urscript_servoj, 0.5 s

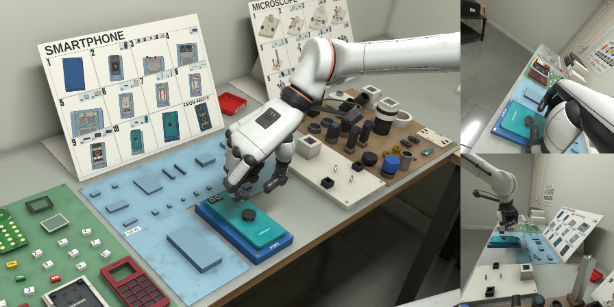R joints -29 5 109 22 72 -113, 409 357 85, -1 1 -100, -23 97 2, 20, tips 24 37 155, 24 96 157, 9 62 106, -14 57 94, -30 55 85. Torso joints 292. Base. Camera -299 764 740, 74 -36 -57, -36 -93 11
servoj([-0.5142, 0.0952, 1.9014, 0.3887, 1.2643, -1.9772])
rq_move(217)
set_thumb([0.024, 0.037, 0.155])
set_index([0.024, 0.096, 0.157])
set_middle([0.009, 0.062, 0.106])
set_ring([-0.014, 0.057, 0.094])
set_little([-0.030, 0.055, 0.085])
set_torso([0.292])
set_base([0.000, 0.000, 0.0000])

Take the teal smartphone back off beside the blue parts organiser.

servoj([-0.5264, 0.1418, 1.8680, 0.3751, 1.3132, -2.0604])
set_index([0.023, 0.095, 0.156])
set_middle([0.009, 0.061, 0.106])
set_ring([-0.014, 0.058, 0.094])
